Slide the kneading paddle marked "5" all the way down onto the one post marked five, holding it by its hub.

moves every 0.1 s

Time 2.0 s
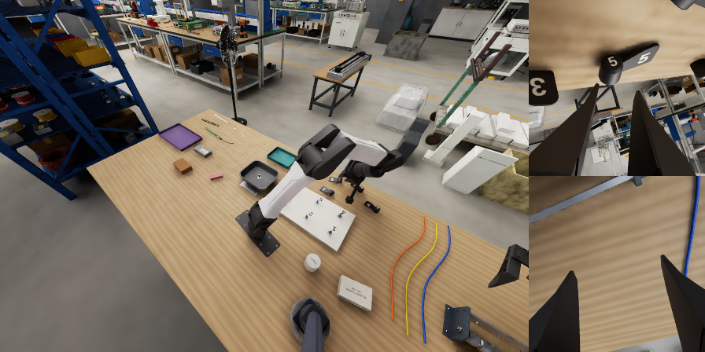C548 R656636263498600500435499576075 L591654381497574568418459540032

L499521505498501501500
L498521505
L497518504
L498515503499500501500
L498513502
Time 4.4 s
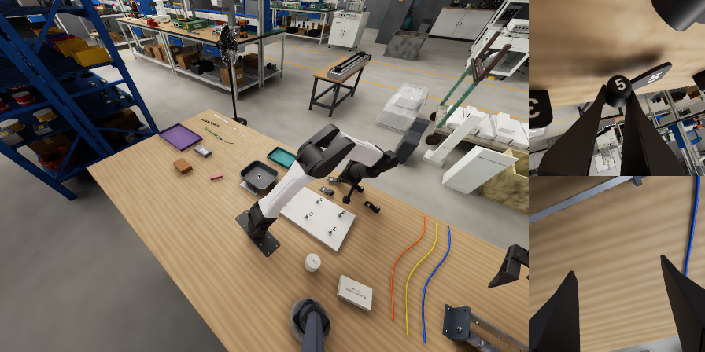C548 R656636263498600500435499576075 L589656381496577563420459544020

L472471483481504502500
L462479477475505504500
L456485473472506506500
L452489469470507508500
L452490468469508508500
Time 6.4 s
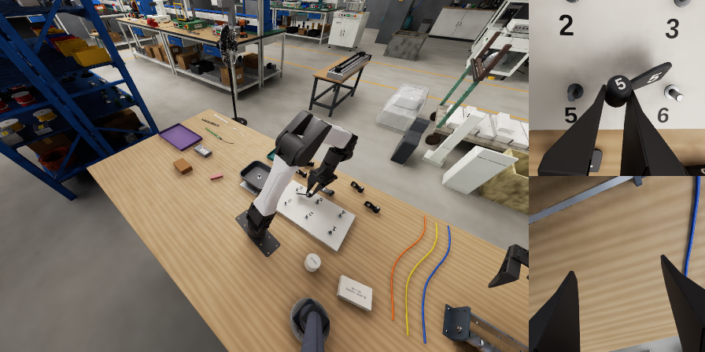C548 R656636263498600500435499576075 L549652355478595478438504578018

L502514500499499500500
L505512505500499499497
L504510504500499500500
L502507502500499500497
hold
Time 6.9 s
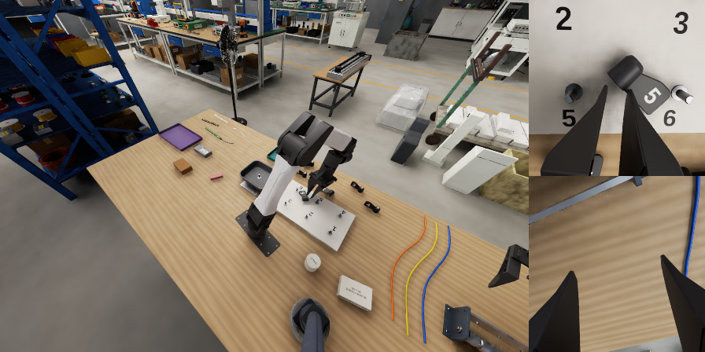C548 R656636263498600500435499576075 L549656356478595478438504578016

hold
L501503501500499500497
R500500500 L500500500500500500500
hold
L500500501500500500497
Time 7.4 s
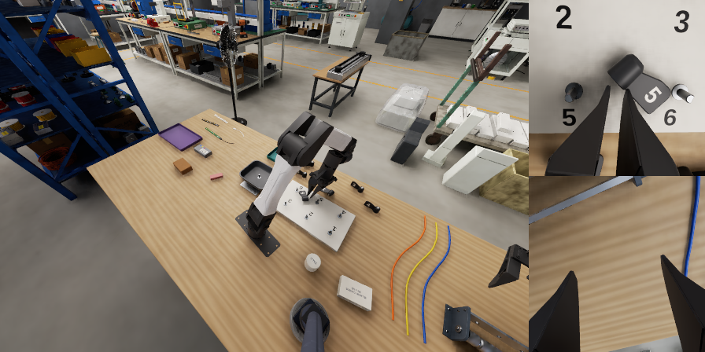C548 R656636263498600500435499576075 L550656356478595479438504578010

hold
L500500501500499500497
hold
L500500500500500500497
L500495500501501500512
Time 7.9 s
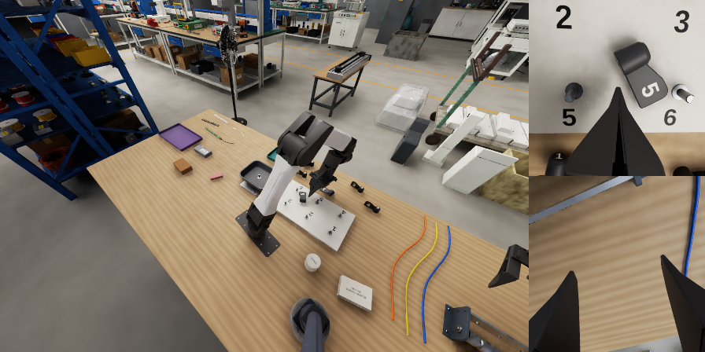C548 R656636263498600500435499576075 L550655356478595479438504578000

L500484502502501499500
L499477502504503497531
L500477502507506492500
L499483501511510488500
L496490499515515485500
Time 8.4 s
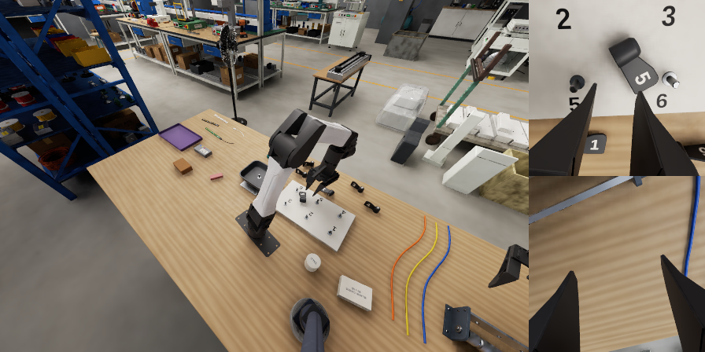C548 R656636263498600500435499576075 L549648356487599489445502584036

L495496498517518483500
L495499498518519482500
L495499499519519481500
L495499498519519481500
L495498498519519481500
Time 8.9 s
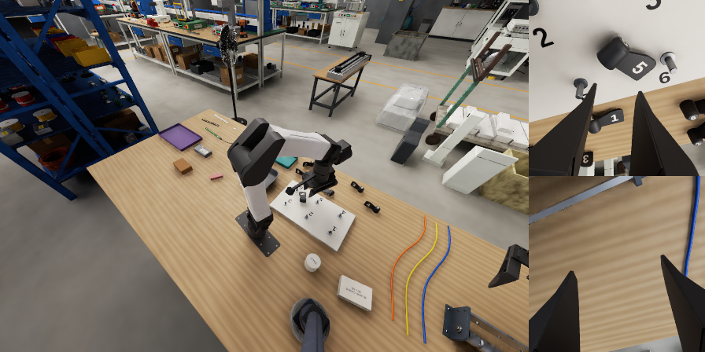C548 R656636263498600500435499576075 L547648355520596518472488595036

L496499498519519481500
L496499497519519481500
L497499495518520481500
L498500494516518482500
L499504495514516485500
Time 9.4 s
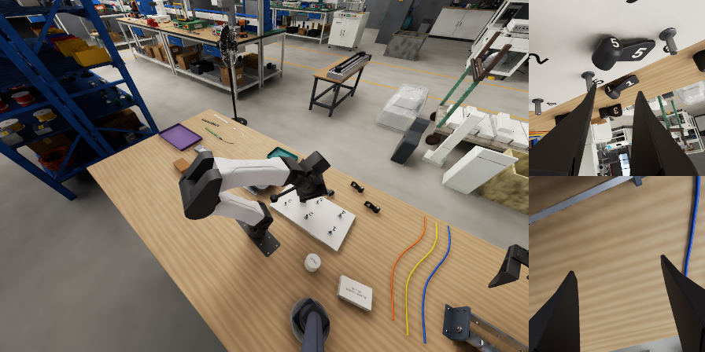C548 R656636263498600500435499576075 L545647353556576532494465594036

L499507497510511489500
L500508498506507494500
L501506498
L501504499501502498500
hold
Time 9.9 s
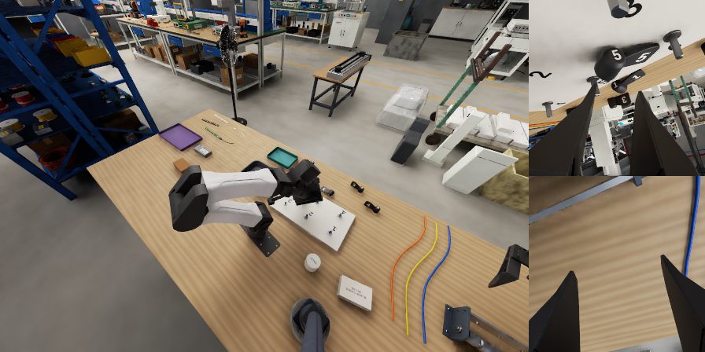C548 R656636263498600500435499576075 L545649352564570533498459591036

hold
hold
L498502499500506500497
L494503499501511500500
L492505498501515500500
L494507497501516501500
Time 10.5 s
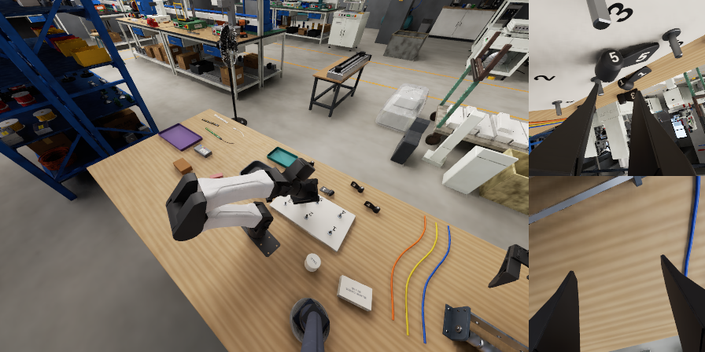C548 R656636263498600500435499576075 L544649352568568526508457590033

L497510498500514501500
L499513499500510501500
L500514500
L502513500500502502500
L502512501
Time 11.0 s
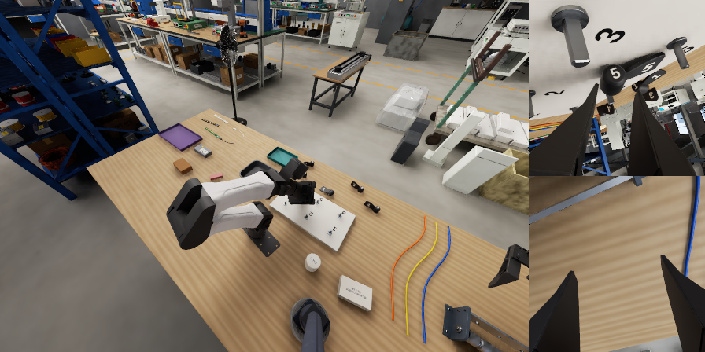C548 R656636263498600500435499576075 L544653352570569517521457588033

L501510501
hold
L500506500
L500505500500500500497
hold
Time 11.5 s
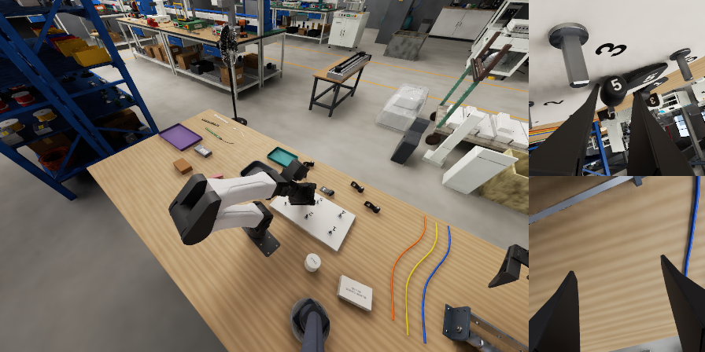C548 R656636263498600500435499576075 L544655353570569518521457588030

L499505499500501501497
hold
L499504498500501501497
hold
L499504499499500501497
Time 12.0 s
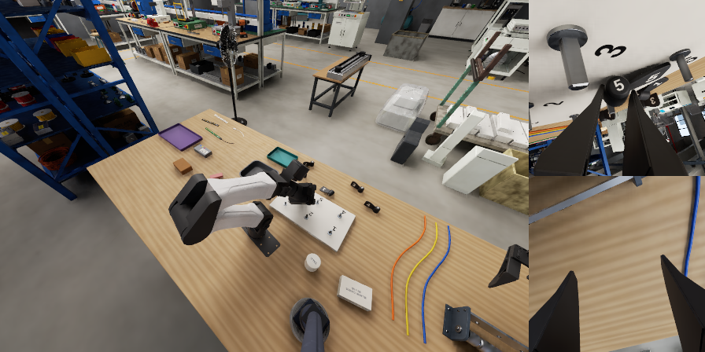C548 R656636263498600500435499576075 L545655353570569517521456587024

hold
L499504499499500501497
hold
hold
hold
L499490500500500501500
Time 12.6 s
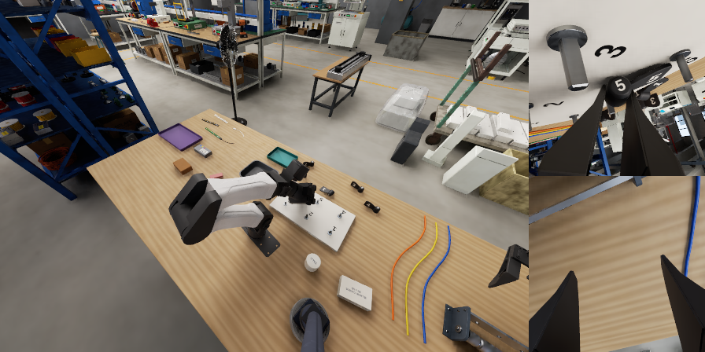C548 R656636263498600500435499576075 L544655353570569517521457588020

L500479500501499502500
L501477500501499507500
L502481499501500513500
L503489498501500520500
L502494497502500525500
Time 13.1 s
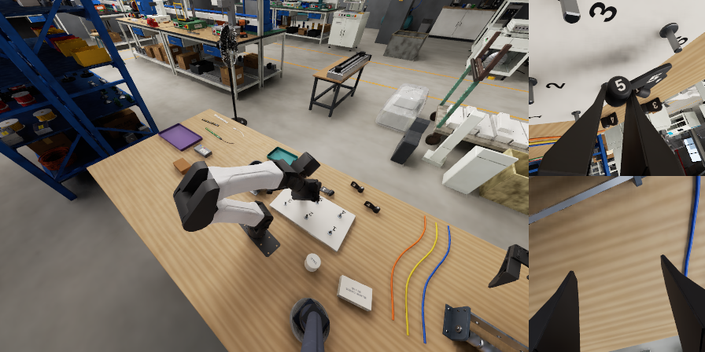C548 R656636263498600500435499576075 L544649352557581518528461588020

L502498495502500528500
L501499495503500529500
L501499495503501529500
L501498496503501529500
L502498496503500529500
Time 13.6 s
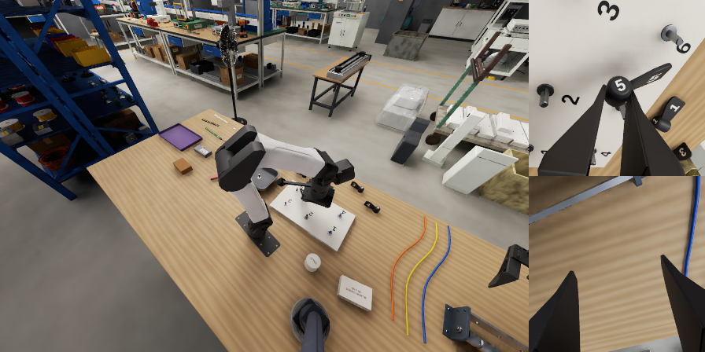C548 R656636263498600500435499576075 L544649349513597520545476586020

L502498495503500529500
L501498495503500529500
L500497496503501529500
L501499497503501526500
L502502497503500522500
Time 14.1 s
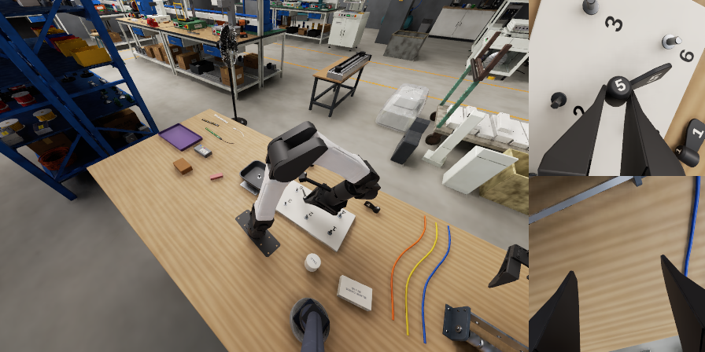C548 R656636263498600500435499576075 L545649347467592523553497585020

L503507498502500514500
L504511500502500507500
L500510500502500504500
L498509500
L498506500501501502500
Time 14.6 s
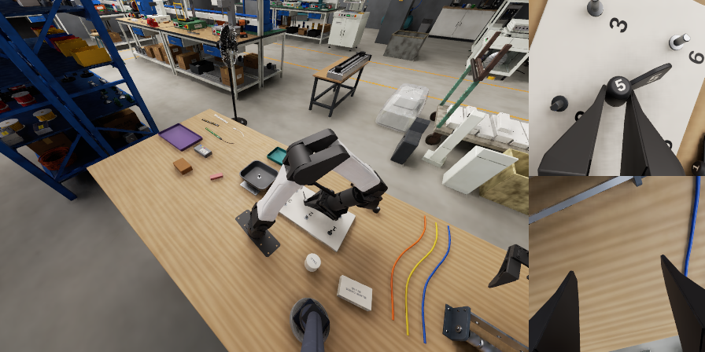C548 R656636263498600500435499576075 L545653346455586524552503585020

hold
hold
hold
L499507498499501502496
L499511497498501502509
L500512496497501501500
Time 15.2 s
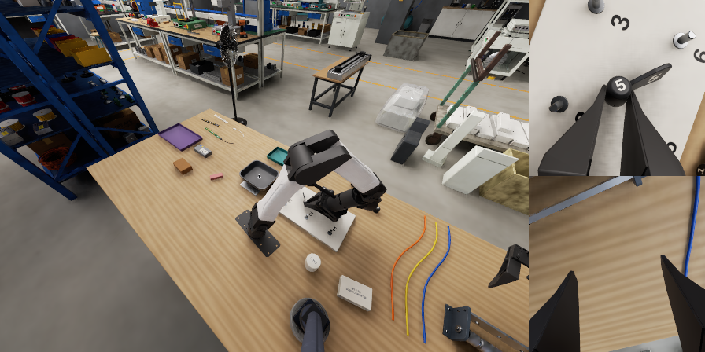C548 R656636263498600500435499576075 L545655346455586523552505585020

L501511497498501500500
L504509498497500495500
L505507499495499491500
L506506499492500485509
L506504499491500482500
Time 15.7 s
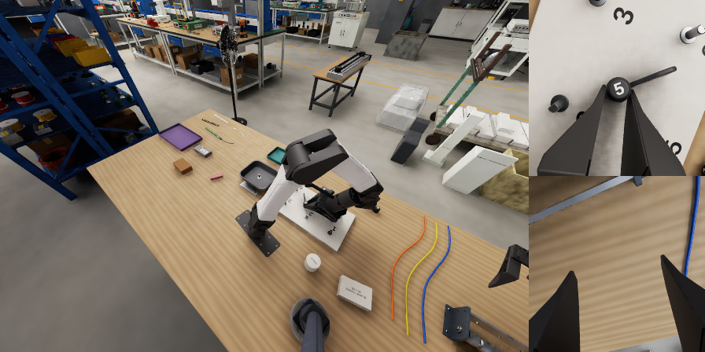C548 R656636263498600500435499576075 L545656345461590519553505585021

L505502499490500481500
L505501499490500481500
L504501499490500481500
L504501499492500483500
L503500500494500487500
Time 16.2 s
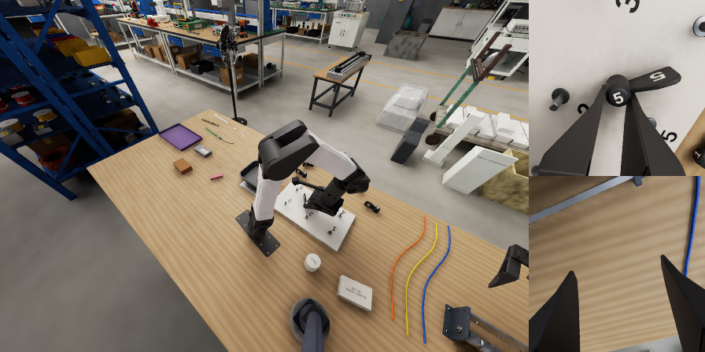C548 R656636263498600500435499576075 L546657345488599505553502585020

L503500500495501490500
hold
hold
L501487499499499498504
L501474499499497499500
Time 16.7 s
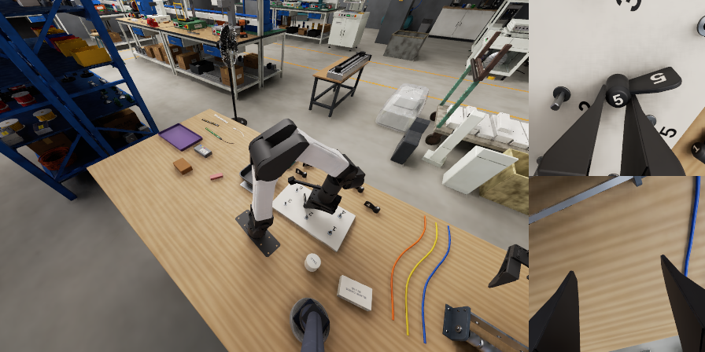C548 R656636263498600500435499576075 L546656345494600501553503585020

L504471501500493500500
L507476502500488500500
L508485503499481501500
L508493503499474502500
L509498504499470502500
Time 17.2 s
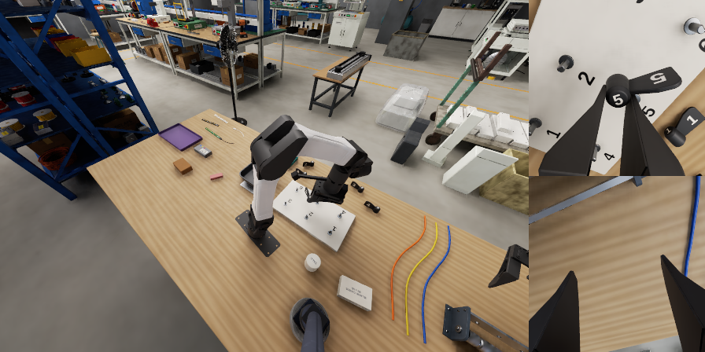C548 R656636263498600500435499576075 L549647346493600499532503595020

L510498503499468501500
L511498504498468501500
L510499503498468502500
L510500503498468502500
L510499503499468502500
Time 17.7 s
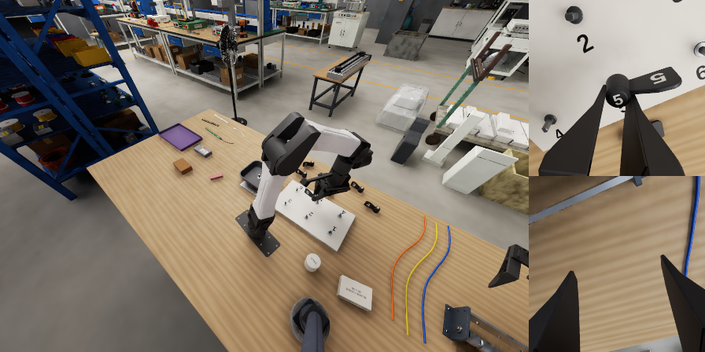C548 R656636263498600500435499576075 L553646348493600494480504598020

L511499504499468501500
L511499504499469501500
L511501504499473500500
L512504505499478499500
L507507504499486500500
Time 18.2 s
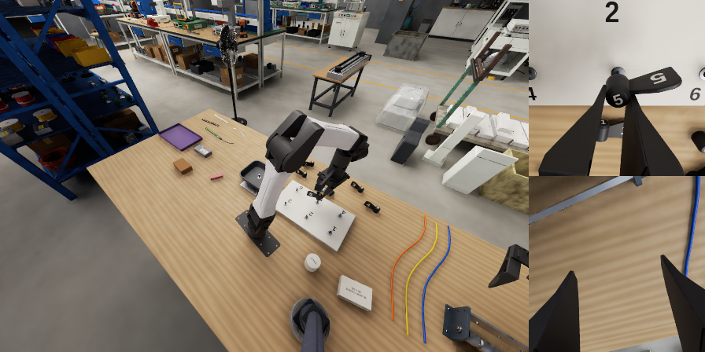C548 R656636263498600500435499576075 L558647350496600491438504579020

L501509502498492501500
L500507501499496500504
L499507500499498500500
hold
hold
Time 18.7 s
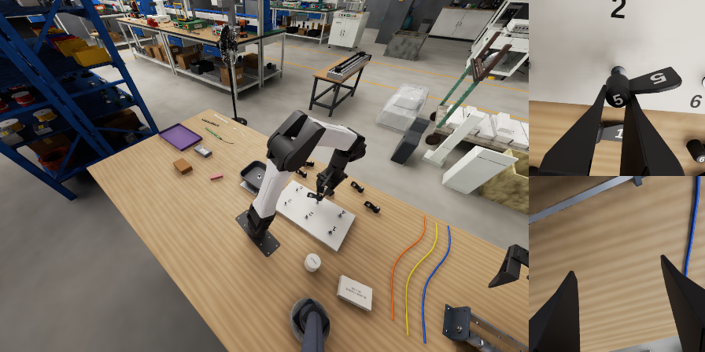C548 R656636263498600500435499576075 L558649351496600491434504575019

hold
hold
L500503500
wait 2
L500505501
L499507501499498501500
L498507501
L498508500499498502500
L499508500
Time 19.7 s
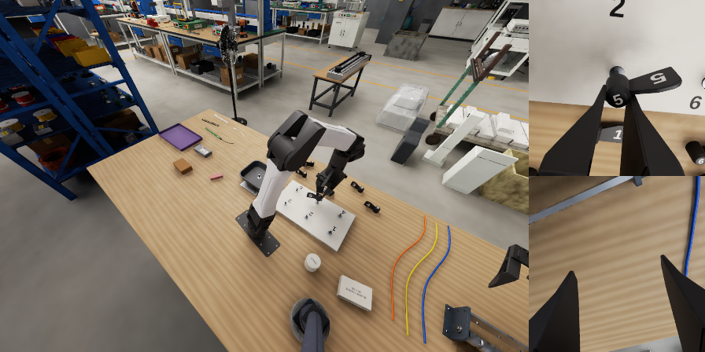C548 R656636263498600500435499576075 L558650351496600491433504574019

L498509500
L498509500
L498510500
L498511500
L498512500
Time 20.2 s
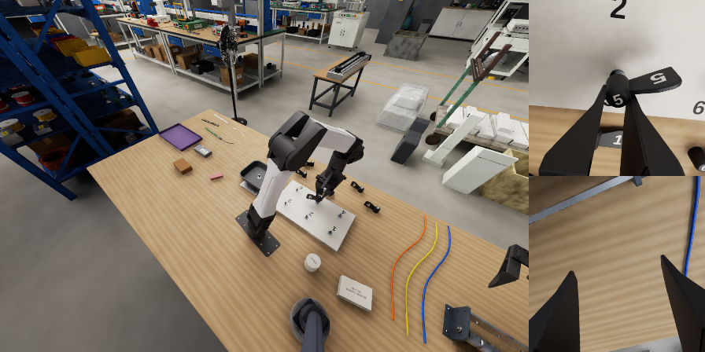C548 R656636263498600500435499576075 L558652351496599490432504574019

L498510500
L498508500
L498507501
hold
hold
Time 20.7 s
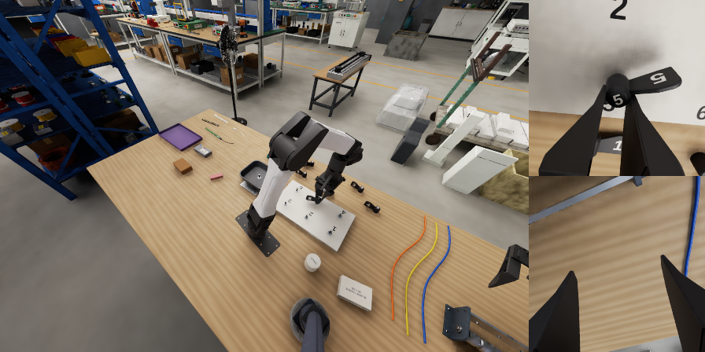C548 R656636263498600500435499576075 L558654351496599490432504574019

hold
L499508500500499501509
L499511500
L498512501
L498511501
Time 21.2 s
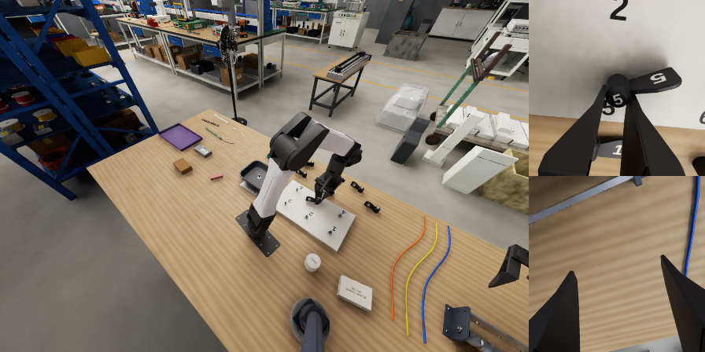C548 R656636263498600500435499576075 L558656351496599490432504574020

L499510500
L498511500
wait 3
L498507500499499502510
L498504500499499502518
L499503501
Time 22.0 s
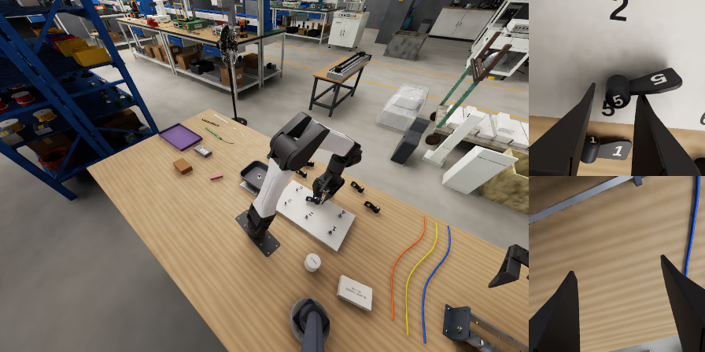C548 R656636263498600500435499576075 L558656351496599490432504573038

L499501501
L500489502501499499500
L500476502502500498500
L498464501
L495458500
L491458498
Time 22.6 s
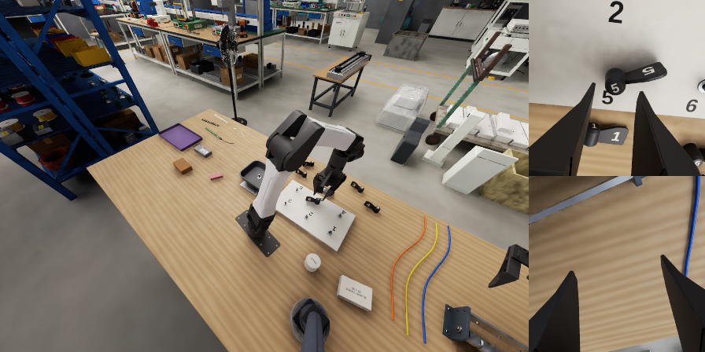C548 R656636263498600500435499576075 L557647350496599490432504574038

L488462497501500498500
L488470497
L491478498
L495486500
L498491501
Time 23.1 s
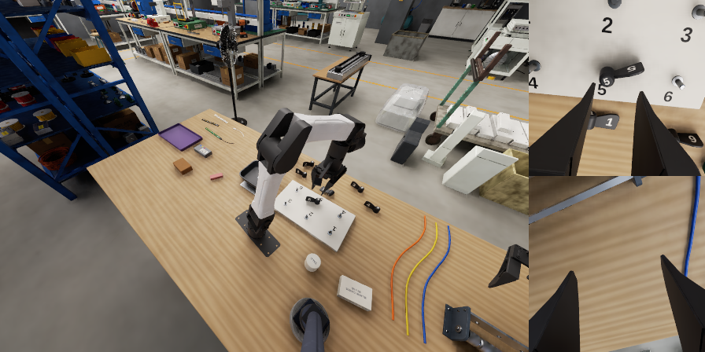C548 R656636263498600500435499576075 L552636348496599490432504573038

hold
hold
hold
hold
hold
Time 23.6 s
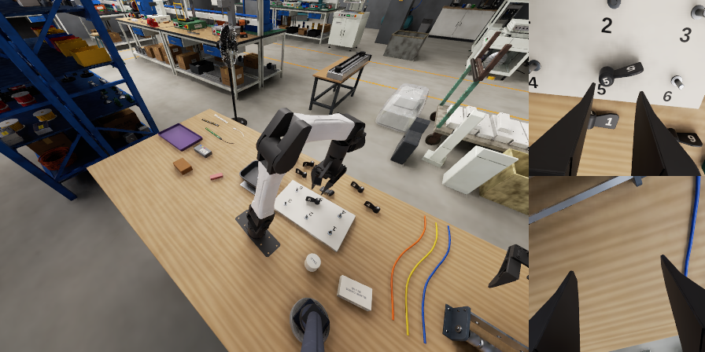C548 R656636263498600500435499576075 L552636348496599490432504573038

hold
hold
hold
hold
hold
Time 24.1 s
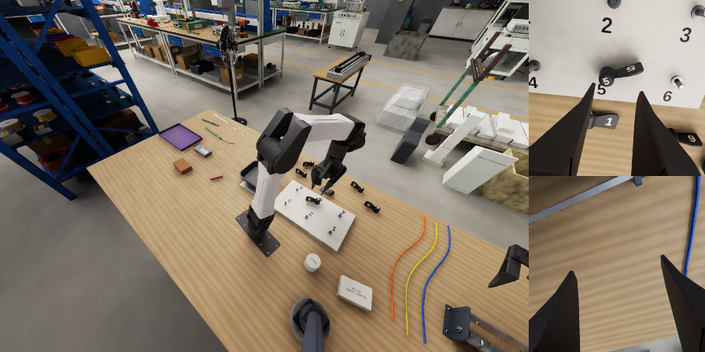C548 R656636263498600500435499576075 L552636348496599490432504573038

done
